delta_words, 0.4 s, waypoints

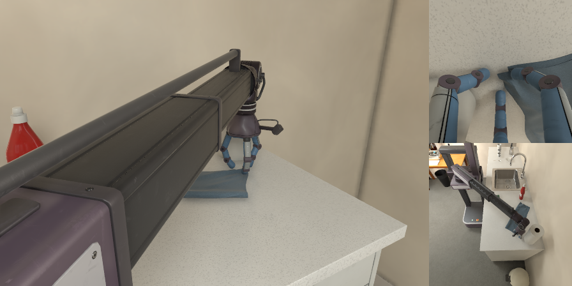R 78 404 849, 0 100 0, -78 0 -63, 38, tips 0 -27 147, 24 13 146, -24 14 147. Camera 1330, 0 37 93, 100 -1 0

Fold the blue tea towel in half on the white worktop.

R right 1 down 2 near 5 tipaway 0 close 16t500510500i495497501m508496500
